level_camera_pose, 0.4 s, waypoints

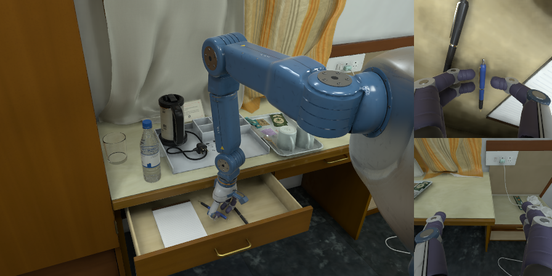R 825 548 1105, -35 36 87, 92 -4 39, 126, tips 0 -75 146, 12 74 147, -12 74 147. L 49 802 841, -9 99 7, -66 0 -75, 23, tips 0 20 129, 12 -20 131, -12 -19 130. Camera 1384, 0 51 86, 100 0 0
R706637526465536587592496539126t500500500i500500500m500500500 L512700460491599507434500425023t500500500i500500500m500500500

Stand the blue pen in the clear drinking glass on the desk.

R706637526465536586592496539126 L512704460491599507434500425024m500499500
